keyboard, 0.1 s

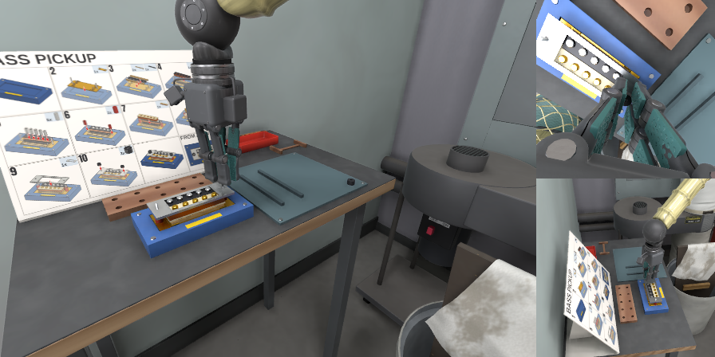R -79 198 432, 1 100 0, 54 -1 84, 10. Camera 274, 0 44 90, 100 -1 0

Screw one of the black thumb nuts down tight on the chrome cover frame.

> f2 x2
